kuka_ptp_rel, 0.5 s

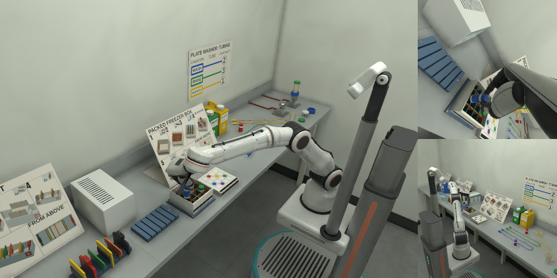R joints -65 38 57 -79 109 23, 472 511 131, 1 -44 -90, 100 1 1, 8, tips 21 46 176, 22 87 178, 10 64 89, -15 61 79, -31 60 72. Torso joints 329. Base. Camera -196 1258 945, 52 -69 -50, -78 -62 4

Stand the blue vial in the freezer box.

PTP_REL {A1 -0.04, A2 0.32, A3 2.23, A4 1.20, A5 -2.52, A6 3.04}
GRIP(0.0)
